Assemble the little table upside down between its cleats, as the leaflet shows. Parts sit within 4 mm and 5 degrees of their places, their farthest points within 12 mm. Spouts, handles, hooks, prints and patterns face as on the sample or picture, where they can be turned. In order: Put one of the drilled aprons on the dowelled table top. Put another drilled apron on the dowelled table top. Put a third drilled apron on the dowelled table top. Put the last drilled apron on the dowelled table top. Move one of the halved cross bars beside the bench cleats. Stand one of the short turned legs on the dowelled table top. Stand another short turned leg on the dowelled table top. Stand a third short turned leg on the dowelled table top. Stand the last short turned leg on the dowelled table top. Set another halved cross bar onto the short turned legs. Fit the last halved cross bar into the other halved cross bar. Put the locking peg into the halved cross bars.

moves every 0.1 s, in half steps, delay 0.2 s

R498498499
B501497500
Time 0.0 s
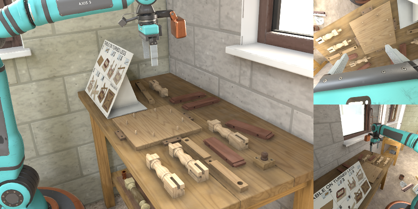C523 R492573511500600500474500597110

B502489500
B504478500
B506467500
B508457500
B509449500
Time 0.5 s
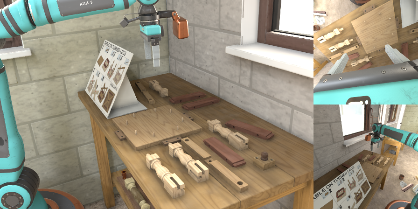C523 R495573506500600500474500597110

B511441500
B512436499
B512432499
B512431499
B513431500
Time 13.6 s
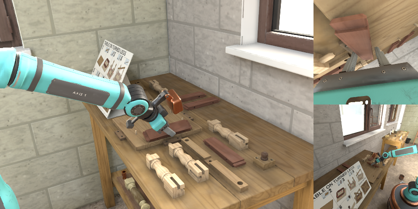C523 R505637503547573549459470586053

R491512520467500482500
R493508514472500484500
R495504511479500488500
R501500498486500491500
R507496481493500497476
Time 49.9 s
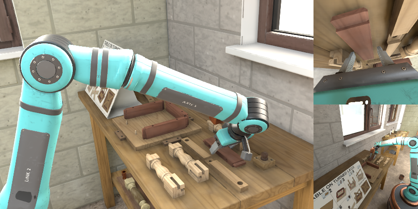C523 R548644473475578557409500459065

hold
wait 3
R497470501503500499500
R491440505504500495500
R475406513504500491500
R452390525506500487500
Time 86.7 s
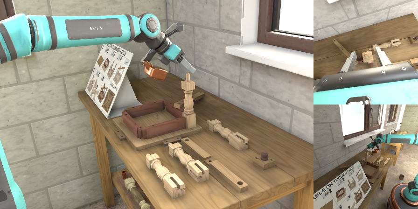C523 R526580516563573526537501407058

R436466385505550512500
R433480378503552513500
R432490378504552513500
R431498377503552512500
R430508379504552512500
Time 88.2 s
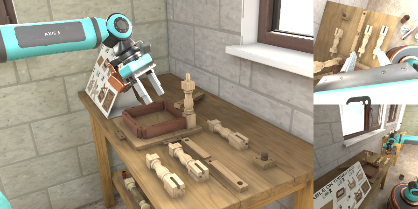C523 R496592461544587477443507418058

R481630479504552513500
R484628485505550513500
R488616490504546511500
R490600493503538510500
R492568497
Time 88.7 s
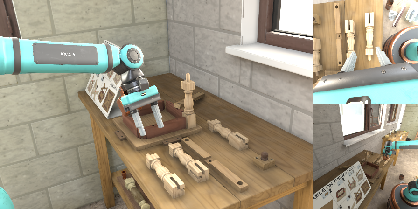C523 R492619456525591467417502445058

R495536497
hold
R496502498502502501500
hold
hold
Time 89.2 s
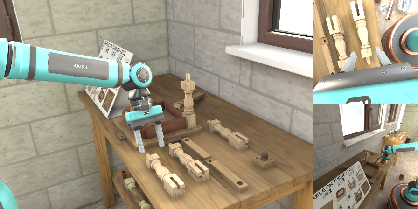C523 R491630455517592464410500456058

R502522501
R501546503
R501568503502500501500
R499572502
R500562500
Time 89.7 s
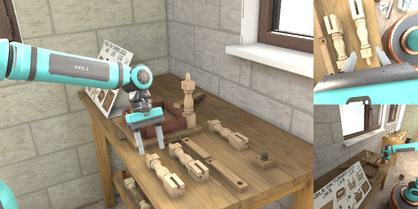C523 R491633455516592465410500457058

R498546499
R498528499
hold
hold
R498498499500500500468
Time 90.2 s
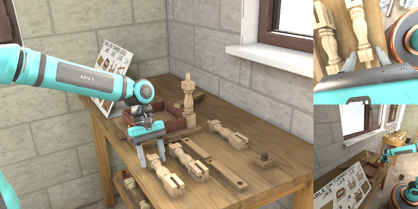C523 R491645456516593466410499457058

hold
hold
hold
hold
hold
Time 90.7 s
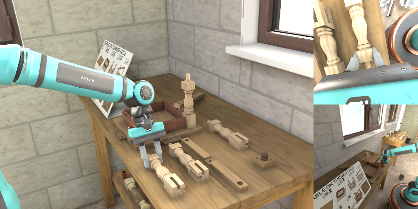C523 R491645456516593466410499457037

hold
hold
R499498502
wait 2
R499474502505504498500
R499446502512508494500
R500416504521516492500
R500396509527522488500
R501388518534528486500
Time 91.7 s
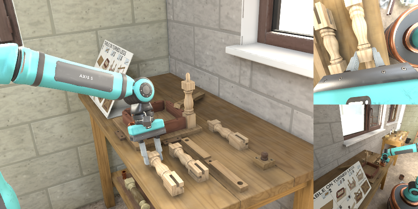C523 R491641456516594468409502459037

R501382524538530485500
R503384535539530484500
R504386543540530485500
R507390555539530485500
R508394565540530485500
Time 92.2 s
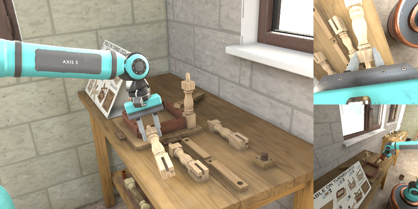C523 R492620461520597488404517479037

R509404578540530485500
R511412587539530485500
R511422596540530485500
R513430604540530485500
R513440609541530485500
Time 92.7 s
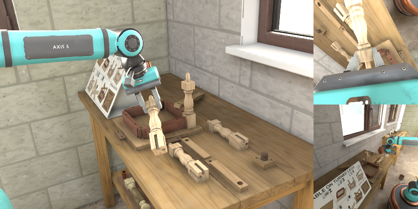C523 R494602474529595508404529505037

R514446613540530484500
R514456618542530483500
R515462618542530485500
R515470621541528484500
R514474621541528484500
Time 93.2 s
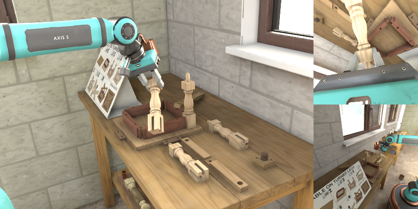C523 R497591495542587525411533532037

R513478622541528483500
R514482622542530484500
R514484621540530485500
R517486621541530486500
R515486621542530485500
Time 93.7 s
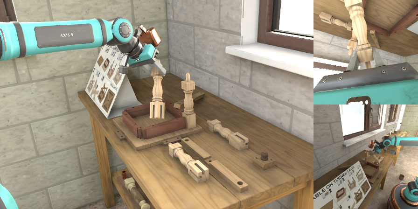C523 R500587518556574537423529557037

R516486620540530485500
R514488619541530484500
R514488620540528485500
R512492618541528484500
R512494615541528485500
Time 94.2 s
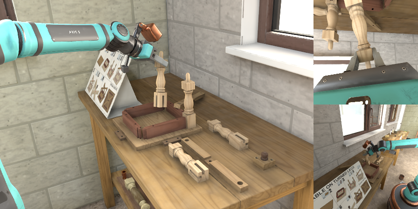C523 R504584541571557542440517578037

R510502603536526486500
R507510584531522488500
R504520555521514491500
R501524528
R500520509
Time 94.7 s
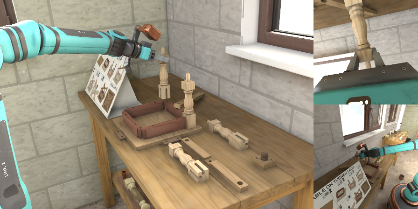C523 R506585562582541540455502589037

hold
hold
hold
hold
hold
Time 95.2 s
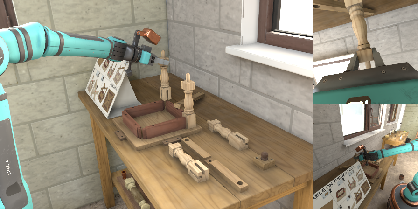C523 R506589564584538540457500590037

hold
hold
R500496496
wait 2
R497496496
R495498496
R495500496
R495502496
R496502494
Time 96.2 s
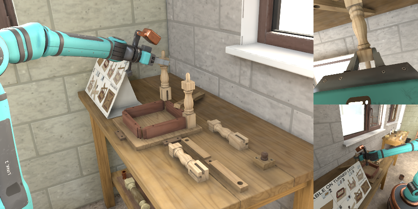C523 R506589564584538540457500590037

R495500491
R496500489
R496500489
R498504495
R501506498
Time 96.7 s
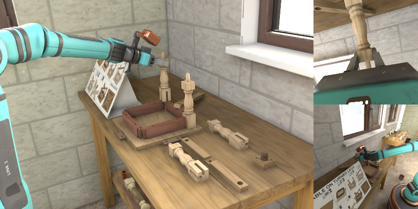C523 R506590563583538540457499590037

R500506500
R500504500
hold
hold
R500514500
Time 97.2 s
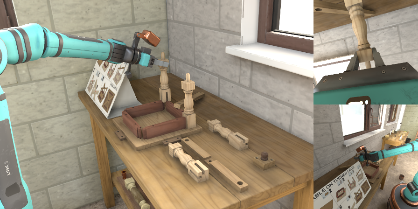C523 R506590563583538540457499590037

R500526500
R500544500
R500554500
R500558500
R500556500
R501550498
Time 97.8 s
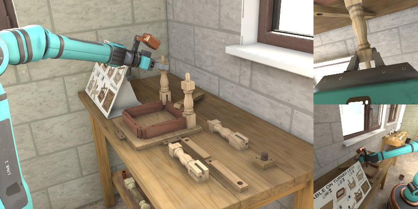C523 R506595563584538540457500590037

R501542498
R501530498
R501528498497500501500
hold
hold
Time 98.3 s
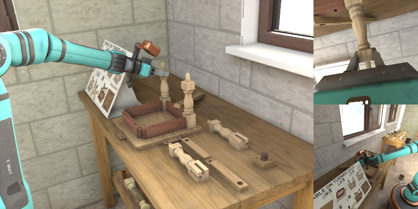C523 R505601563584537540457500590037

hold
R503514499
R503502499496500503515
R503500499
hold
R497488496500500500500
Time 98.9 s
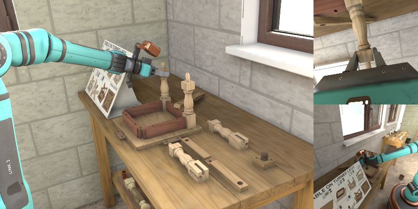C523 R506602563584538540457500590051

hold
hold
hold
R497468496
R499438497502502501500
R504408497503508508500
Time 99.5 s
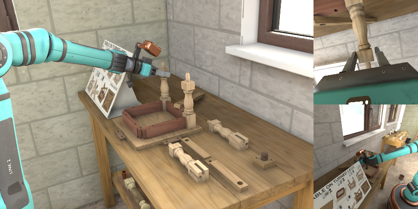C523 R506601564584538539457501590052

R513394500504516515500
R531400503506524525500
R550414506506532531500
R569440504508536533500
R585464498508538532483
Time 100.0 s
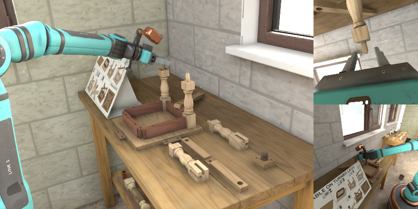C523 R509585564583544533465495594052

R595490490508540531500
R598506485507542530500
R599520478505544527500
R598528472505544527500
R592538460505544524500
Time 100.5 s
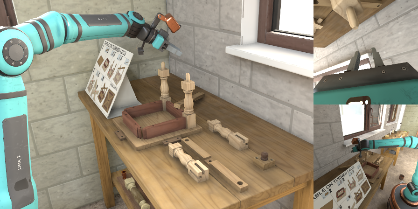C523 R524580564579559517489486598035

R583546450504546524500
R573554440504546522500
R562558430503548522500
R553562425502548520500
R545564418501550518500
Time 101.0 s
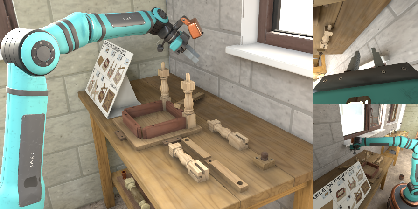C523 R541588557569572497521484596035

R536566419500550517500
R531568416498550516500
R518574418497550515500
R506576419497550514500
R493580421494550512500
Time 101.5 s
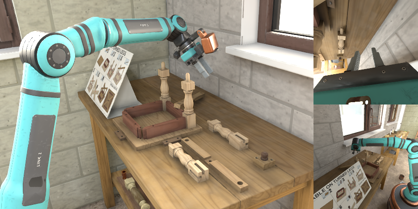C523 R550601542556580478552487584035

R486584423493550511500
R481586427493550510500
R479584432492550509500
R479580440492544507500
R483572451492536504500
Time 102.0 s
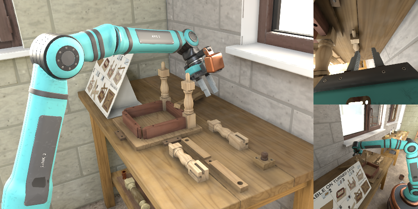C523 R550617528539583460578494563035

R488550467495524504500
hold
hold
hold
hold
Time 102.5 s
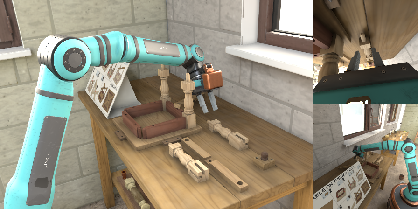C523 R547630519525582449590499544035

R500522500
R500544500498500499500
R500566500
R500570500
R498560499
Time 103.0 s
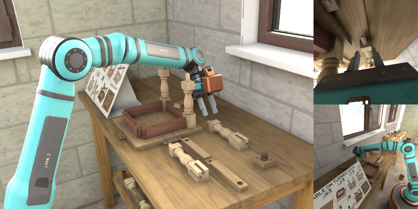C523 R547634519525582448590500543035

R498544499
R498524499
R499512497
hold
R499500497500500500472
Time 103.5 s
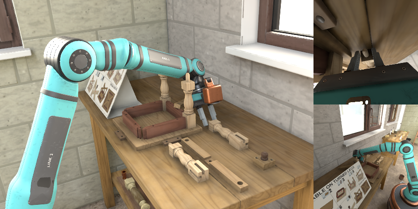C523 R547644519525582448590500543035

hold
hold
hold
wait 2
R498468499505500503500
R502438501511500505500
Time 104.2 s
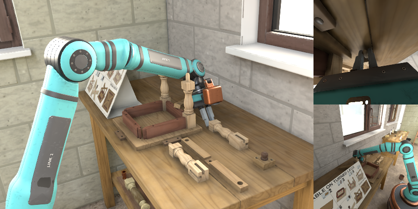C523 R547644519525582448590500543014

R505400504522500510500
R508374506531502515500
R512360508537500515500
R514354509541500517500
R513352510541500517500
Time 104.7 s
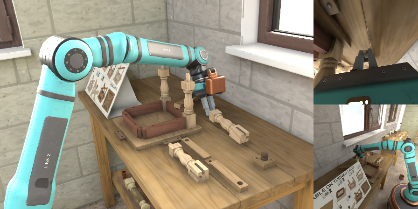C523 R548631520520588458591500542014

R511352510542500518500
R500352504543498518500
R486352498543498516500
R459358488543498516500
R436368481543498516500
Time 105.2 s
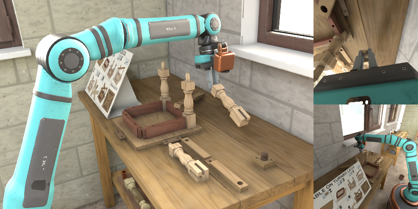C523 R550603522508598484590499543014

R412386472542500518500
R393402465544498519500
R377420460543498521500
R367434457543498520500
R361446461543498521500
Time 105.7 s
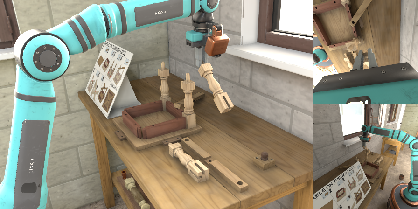C523 R534579518495599517590497543014

R356452467542500522500
R352458481543498522500
R351466498543498522500
R354478524543498522500
R357490549544500523500
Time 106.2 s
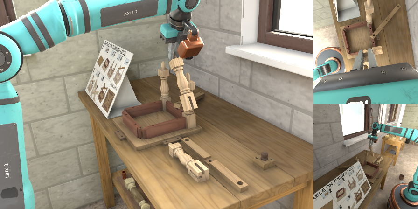C523 R510571513483589541590498543014

R360498566544500523500
R363502574543500525500
R366508578540500523500
R370516583535500519500
R376528585524500514500
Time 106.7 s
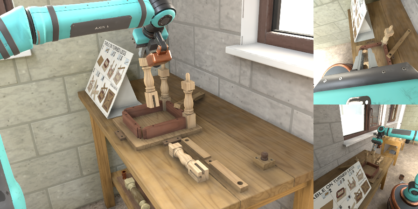C523 R483569523470570565590499543014

R381536583
R397542573
R414544561
R442544539
R468540520
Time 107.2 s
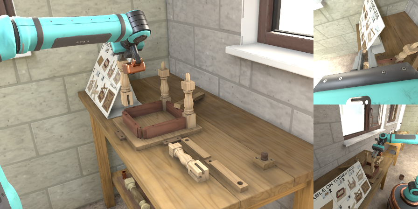C523 R460575540466558574590499543014

R486528507
hold
hold
hold
hold
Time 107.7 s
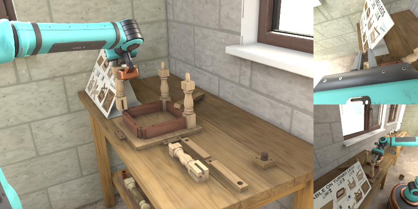C523 R456581542465558574590500543014

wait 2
R497500496
R495504496
R495506496
R497506496
hold
R504502495
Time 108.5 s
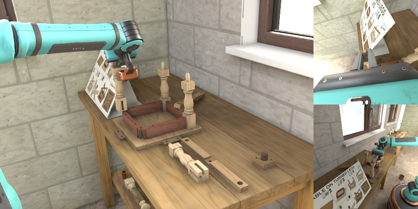C523 R455582542465558573590500543014

R506502496
R506502496
R501508498
R497512501
R494506499
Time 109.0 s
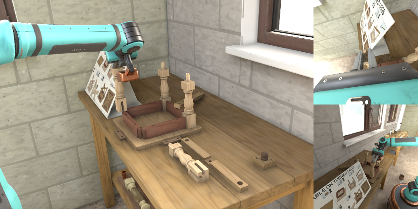C523 R456582542465558574590501543014

hold
hold
hold
R498514499
R498526499499498502500
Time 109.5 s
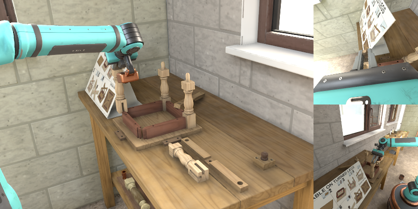C523 R456583542465558574590500543014

R498542499
R498552499
R497556501
R497554501
R497548501
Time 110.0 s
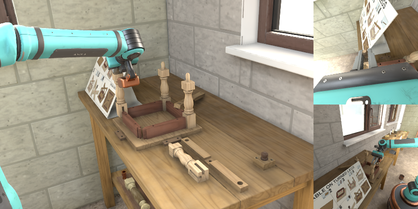C523 R456589542465558573590500544014

R498542499
R498530499
R497530501
hold
hold
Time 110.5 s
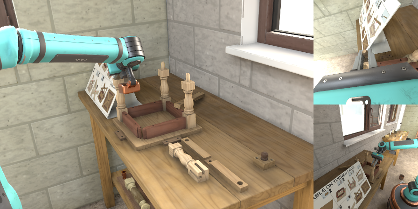C523 R456593541464557574590500544014

R496516505
R496504505496500500515
R496502505
hold
R496500500498500499500
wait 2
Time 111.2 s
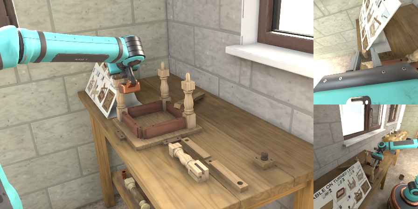C523 R456594542464558573590500543029

hold
R498468499
R499436497498500499506
R503402493489500495500
R511388481477500489500
R534402457466500484500
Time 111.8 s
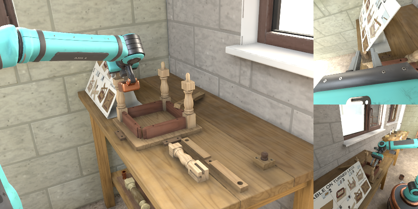C523 R456591542464558573590500543035

R556426429457500479500
R577454406453500477500
R586474391451500477500
R592488384450500476500
R593494381450500476500
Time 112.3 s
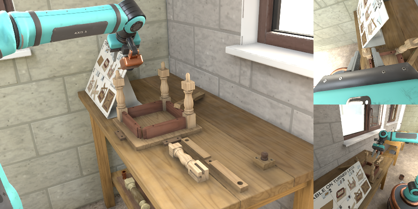C523 R464574532472578557590500544035

R594502379450500476500
R596508380450500476500
R595522381448500475500
R590536386448500475500
R583556391448500475500
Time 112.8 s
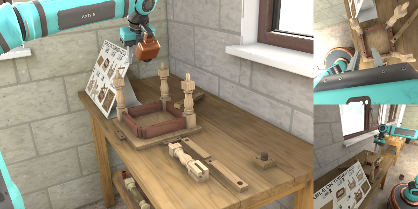C523 R481573512485594532590500543035

R577574399448500475500
R567592410448498475500
R559606422448498475500
R548616432449498476500
R538624443449500476500
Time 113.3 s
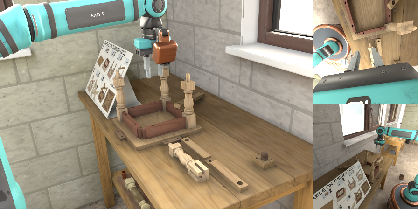C523 R497584492500600499590500543035

R529628454450500476500
R523630462448500475500
R516630470449498476500
R513628477449498476500
R509616482457498479500
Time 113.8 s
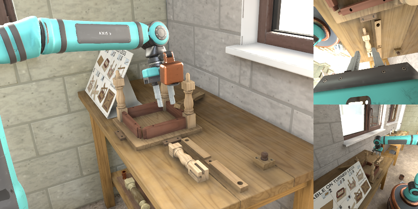C523 R505607481515593466590501543035

R504600487464498483500
R502566492477498487500
hold
R497512496
R499502497498500499500
